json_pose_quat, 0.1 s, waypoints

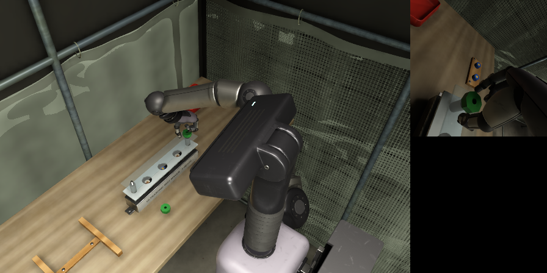R 495 -289 129, 0 0 -100, -37 -93 -1, 27, tips 12 12 104, 13 66 106, 6 36 62, -8 34 55. Base. Camera -95 355 977, 44 -55 -71, -79 -62 -1
{"arm": {"position": [0.495, -0.289, 0.129], "rotation": [0.002, -0.982, 0.188, -0.002], "gripper": 0.027, "thumb": [0.012, 0.012, 0.104], "index": [0.013, 0.066, 0.106], "middle": [0.006, 0.036, 0.062], "ring": [-0.008, 0.034, 0.055]}, "base": [0.000, 0.000, 0.000]}

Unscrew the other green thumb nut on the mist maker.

{"arm": {"position": [0.494, -0.289, 0.129], "rotation": [0.001, -0.983, 0.181, -0.001], "gripper": 0.015, "thumb": [0.012, 0.023, 0.104], "index": [0.012, 0.055, 0.105], "ring": [-0.009, 0.034, 0.054]}}
